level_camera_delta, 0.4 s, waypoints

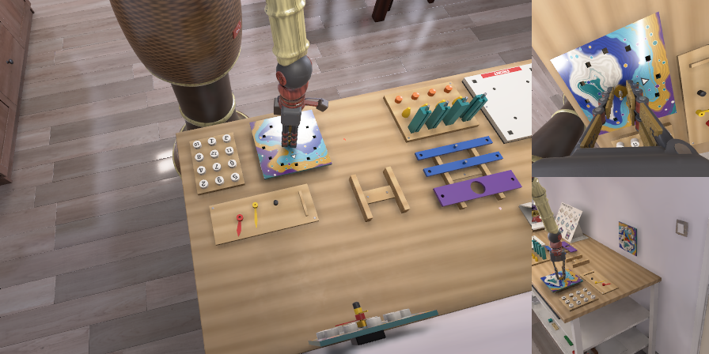R 51 833 551, 0 100 0, -9 0 -100, 25. Base. Camera 884, -2 89 45, 100 3 0

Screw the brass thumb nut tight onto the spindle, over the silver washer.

R500501499500565500515 B500500500
